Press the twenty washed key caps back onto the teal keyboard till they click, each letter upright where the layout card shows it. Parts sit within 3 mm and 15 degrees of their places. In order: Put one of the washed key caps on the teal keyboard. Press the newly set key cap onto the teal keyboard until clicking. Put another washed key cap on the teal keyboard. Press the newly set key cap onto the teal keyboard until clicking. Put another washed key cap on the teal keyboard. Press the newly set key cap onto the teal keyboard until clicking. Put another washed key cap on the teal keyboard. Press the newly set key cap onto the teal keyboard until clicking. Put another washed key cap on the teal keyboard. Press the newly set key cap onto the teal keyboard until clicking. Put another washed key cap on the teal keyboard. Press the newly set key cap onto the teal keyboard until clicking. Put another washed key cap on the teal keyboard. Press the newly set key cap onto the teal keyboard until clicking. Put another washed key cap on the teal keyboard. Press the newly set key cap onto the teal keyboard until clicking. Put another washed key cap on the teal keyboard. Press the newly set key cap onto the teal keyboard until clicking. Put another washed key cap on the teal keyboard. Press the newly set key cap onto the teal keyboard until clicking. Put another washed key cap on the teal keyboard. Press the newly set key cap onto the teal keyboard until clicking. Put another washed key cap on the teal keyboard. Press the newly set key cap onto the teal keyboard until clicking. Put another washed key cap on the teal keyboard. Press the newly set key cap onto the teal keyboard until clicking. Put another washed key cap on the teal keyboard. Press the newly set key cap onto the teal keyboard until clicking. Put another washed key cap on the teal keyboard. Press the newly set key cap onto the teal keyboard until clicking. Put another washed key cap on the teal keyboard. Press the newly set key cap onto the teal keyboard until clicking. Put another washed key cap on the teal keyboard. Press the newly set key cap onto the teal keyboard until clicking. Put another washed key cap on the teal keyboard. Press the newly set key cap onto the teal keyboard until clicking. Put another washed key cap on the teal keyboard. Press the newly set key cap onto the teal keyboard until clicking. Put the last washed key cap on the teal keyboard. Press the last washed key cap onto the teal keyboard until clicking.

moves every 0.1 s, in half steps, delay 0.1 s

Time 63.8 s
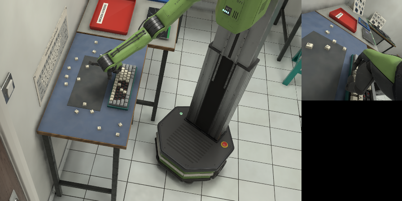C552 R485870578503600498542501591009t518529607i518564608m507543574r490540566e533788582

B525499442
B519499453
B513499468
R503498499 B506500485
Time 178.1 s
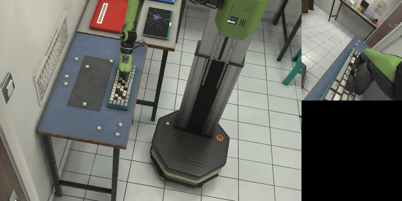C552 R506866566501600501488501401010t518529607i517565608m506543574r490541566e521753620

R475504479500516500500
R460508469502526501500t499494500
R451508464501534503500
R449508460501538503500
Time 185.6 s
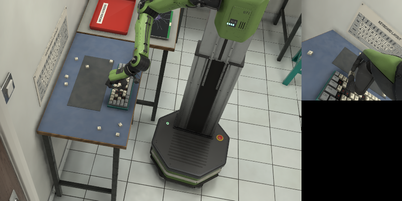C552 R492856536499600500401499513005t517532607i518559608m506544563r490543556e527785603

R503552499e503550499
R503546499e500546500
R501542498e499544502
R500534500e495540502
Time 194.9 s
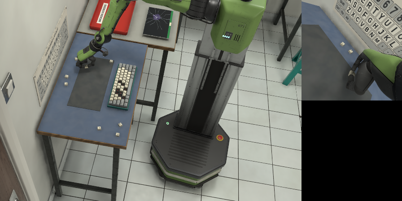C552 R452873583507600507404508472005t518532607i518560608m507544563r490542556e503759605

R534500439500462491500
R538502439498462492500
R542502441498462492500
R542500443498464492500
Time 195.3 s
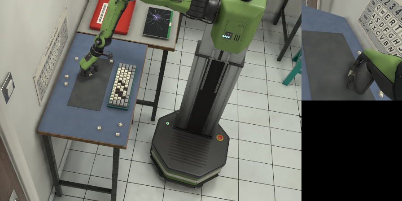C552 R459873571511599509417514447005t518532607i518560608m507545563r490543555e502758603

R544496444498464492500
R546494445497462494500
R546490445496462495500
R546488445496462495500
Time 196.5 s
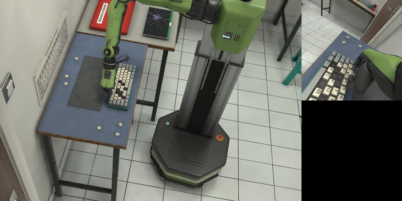C552 R489868543511599509481511403005t518532607i518560608m507545563r490543555e498755596

R518514512493488508500
hold
R502502501
hold
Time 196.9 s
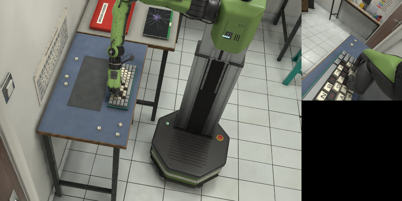C552 R494871545505600505491506401005t518532607i518560608m507545563r490543555e502759602

hold
hold
R501502503498500499500
R501506503496502500500
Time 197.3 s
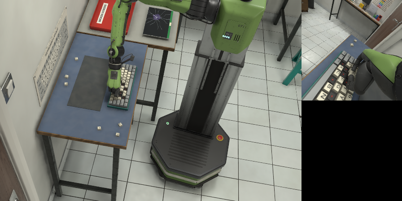C552 R494871545505600505491506401005t518532607i518560608m507545563r490543555e502760603

R500508500495502502500
R500508500495502502500
R500506500495500502500
R500504500
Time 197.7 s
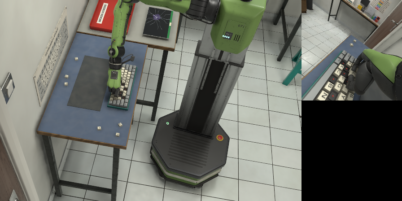C552 R494873545504600501489502401005t518532607i518560608m507545563r490543555e505763606

R500502500497500501500
hold
hold
hold
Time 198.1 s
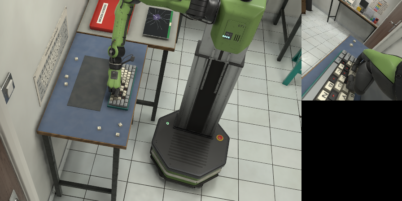C552 R494873545504600500489500401005t518532607i518560608m507545563r490543555e505764606

R503500499
Rt499503499i501495498
Rt500501499i501498499
Rt500499500i500501500
Rt500498500i499503500
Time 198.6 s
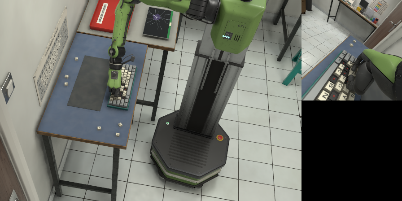C552 R494873545504600500489500401005t518532607i518560609m507545563r490543555e505764607

Rt500496501i499504500
Rt500497500i499504500m500500502r500499502
Rt500499500m500499506r500499505
Rm500498507r500497506
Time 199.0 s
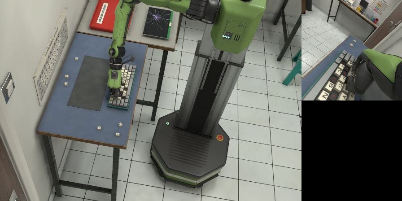C552 R494873545504600500489500401010t518529607i518564608m507545563r490543556e505764607

Ri500500499m500499507r500498507
R500496500504500497500m500500506r500499505
R498492504505498496500r500500504
R498494517502492492500
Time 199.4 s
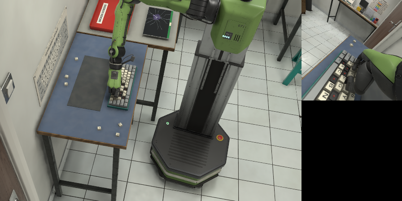C552 R494873545504600500489501401010t518529607i518564608m507543572r490540564e505764606

R496500532499490490500
R497504526
R500506512500500500500
R502506501502502505500
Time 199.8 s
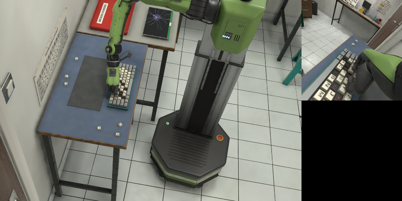C552 R493872550510600501494501400010t518529607i518564608m507543574r490540566e504762605

R503508499502504505500
R503506499500504504500
R502508501500504504500
R501506503500502504500i500501502
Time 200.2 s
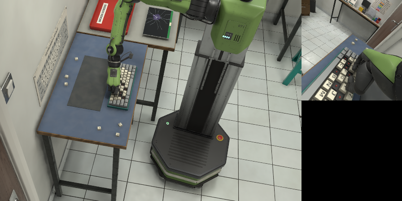C552 R493874549507600501492502400010t517529606i518563606m507543574r490540566e505763607

Ri499502503
Rt500500501
R502504501i499502503
R502502501501500498500
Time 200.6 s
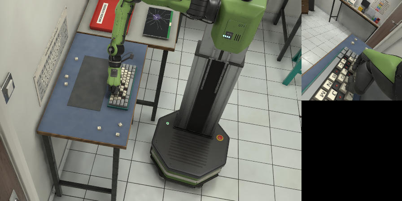C552 R493874549505600501491501400009t517530606i518563606m507544574r490540566e506764607

R500488500505494491500i499503504
R494476499510492482500t500495502i499508503
R466470495510502482500t499492501i499509500
R438476500507516488500i499506498
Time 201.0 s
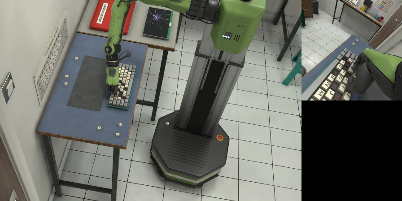C552 R492871549513599505495506400014t517527607i517568610m507544574r490540566e502759603

R426488523506528494500t500497499i500502498
R427504546505534498500t500499499
R431512560506538501500t500500499i500499500
R433512564505538503500
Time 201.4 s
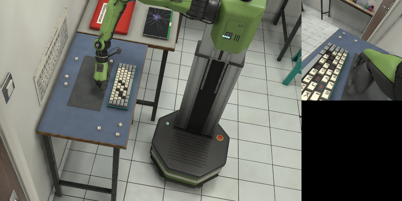C552 R476870557518598506471511405021t517522606i517572608m507544574r490540566e501758601

R434510562505538503500
R437506561504538505500
R439504562504538505500
R441502566506538506500
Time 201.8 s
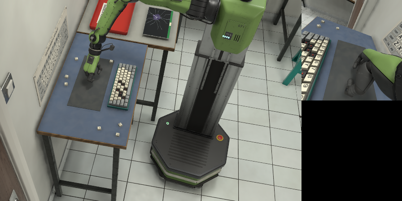C552 R464871569517598504449513415021t517522606i517572608m507544574r490540566e503761604

R443500567506538506500
R446498566504538505500
R447496567503538506500
R448494565505538507500
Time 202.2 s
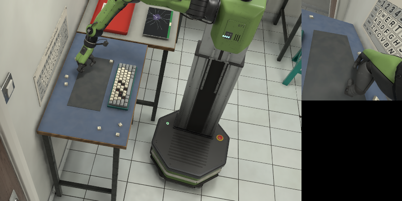C552 R452871583515599503427513433021t517522606i517572608m507544574r490540566e505763606

R452490567504538509500
R454488568502538508500
R456486567502538508500
R458484564503536511500
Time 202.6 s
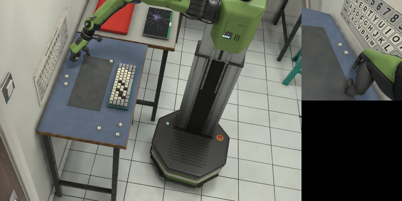C552 R440868599509600501409509460021t517522606i517572608m507544574r490540566e507765608

R466484550501528510500
R476488532501520507500
R487492516
hold
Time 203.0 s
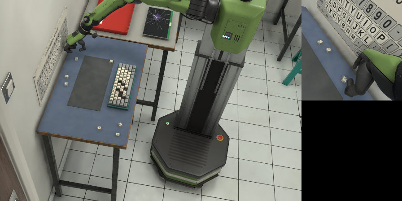C552 R435865607505600501403505474021t517522606i517572608m507544574r490540566e507766609

R500500500
hold
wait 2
R501504498
R501518498e500518500
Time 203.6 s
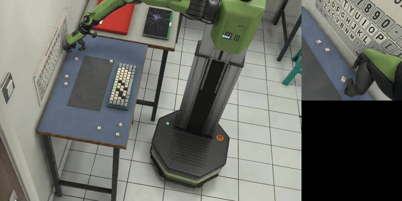C552 R435865607505600501404505474021t517522606i517572608m507544574r490540566e507766609

R500534500e500534500
R500546500e502546501
R497546501e500546500
R498538499e500538500
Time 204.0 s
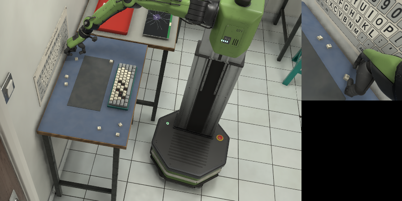C552 R435874607505600501404505474021t517522606i517572608m507544574r490540566e507775609

R500520500
hold
hold
hold
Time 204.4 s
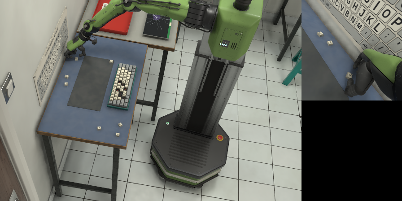C552 R435877607504600501404505474021t517522606i517572608m507544574r490540566e507777609

hold
R500506500499502502500t500502500i500498500
R501512498500502504500t501505500i501495500
R503514499500500504500i501495500
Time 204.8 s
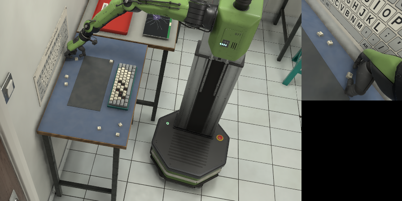C552 R435878607503600501403503475018t517524606i517570608m507544574r490540566e508779609

R503514499500500504500i500496500
R502512501t500502500i500498500
R500508500499500502500
R500504500499500502500t499499500i500498499
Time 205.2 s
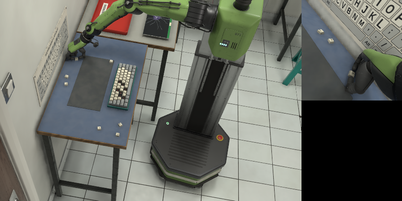C552 R435880607501600500403501475012t517527606i517566608m507544574r490540566e509781609

R500502500t500501499i501496498m500500498r500500498
Rt500500499i500499500m499500500r500500501
Rt500503499i500497499m500500499r500500499
Rt500504501i500496501m500500502r500500501
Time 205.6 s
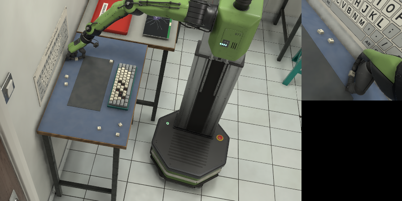C552 R435881607500600500403500475011t517528605i518563607m506543573r490540565e510782609

hold
Rt500504501i500496501
Rt500503500i500495500
Rt500499499i500499499
Rt501502498i501497498m500500498r500500499
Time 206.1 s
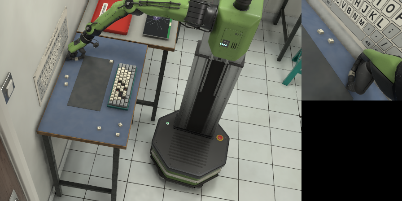C552 R435881606500600500403500475005t517532607i518559609m507543574r490540566e510782609

Rt501504497i501496497m500500497r500500497
Rm500500497
Rt500504498i501494498m500500497r500500497
Rm500500497r500500497
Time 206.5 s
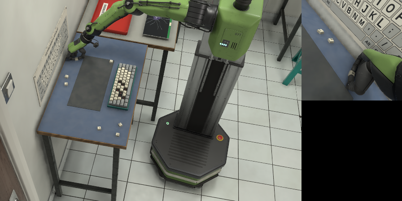C552 R435881607500600500403500475005t518532606i518560608m507543572r490540563e510782609

Rm500500497
Rm500500497r500500497
hold
R500490500m500500497r500501497e500490500
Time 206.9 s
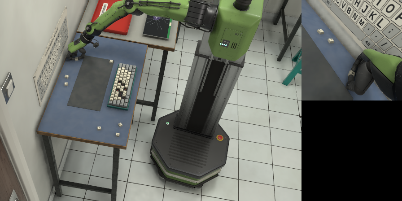C552 R435881607500600500403500475005t518532607i519559608m507544568r490540560e510782609

R500474500e500472500
R501458498i501494497m500500497r500501498e497456501
R503452499e500452500
R503458499m500501498r500501499e502458501
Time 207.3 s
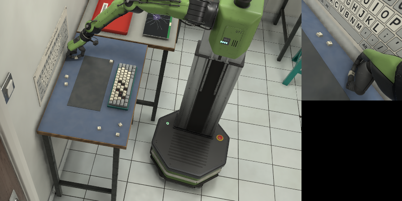C552 R435875606500600500403500475005t518532607i519559609m507544565r490541557e510775609

R502474501e502474501
hold
hold
hold
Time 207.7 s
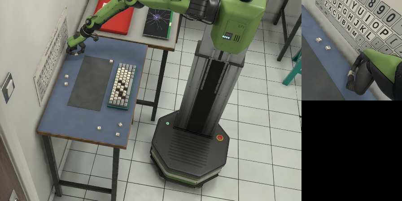C552 R435870607500600500403500475005t518532607i519559609m507545563r490542556e510772609

hold
hold
R510502482501492498500
R518506462500484496500
